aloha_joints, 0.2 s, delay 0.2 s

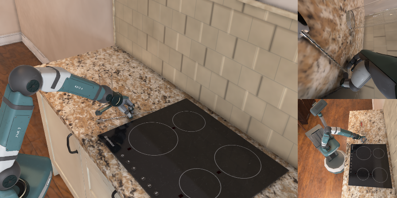R joints -55 20 109 3 -55, 421 485 -5, 62 2 -79, -11 99 -5, 7, tips 17 31 107, 18 61 108, 6 44 74. Torso joints 491. Camera 642 -646 879, -11 82 -57, 99 15 3
[-0.962, 0.343, 1.897, 0.052, -0.960, 0.07, 0.017, 0.031, 0.107, 0.018, 0.061, 0.108, 0.006, 0.044, 0.074, 0.491]

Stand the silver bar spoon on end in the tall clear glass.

[-0.997, 0.351, 1.868, 0.119, -0.895, 0.00, 0.018, 0.035, 0.106, 0.019, 0.055, 0.107, 0.006, 0.044, 0.074, 0.490]
